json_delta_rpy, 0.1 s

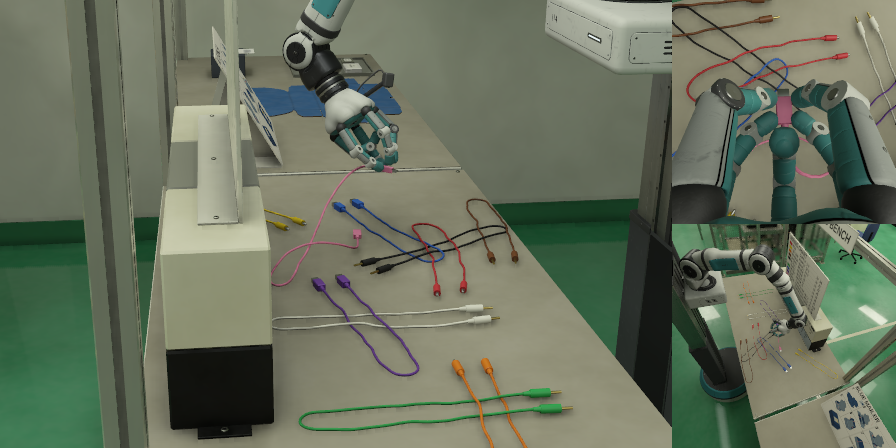R 425 -201 167, -50 41 -76, 86 36 -38, 24, tips 0 -24 146, 23 -8 147, 10 11 146, 13 -17 94, -12 -5 145. Base. Camera 724 1569 716, -11 -93 -35, -99 12 0

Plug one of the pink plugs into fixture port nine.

{"arm": {"position": {"x": 3.7, "y": 3.4, "z": 1.4}, "rotation": {"roll": 0.6, "pitch": 0.5, "yaw": -6.5}, "grip": 0.05}}
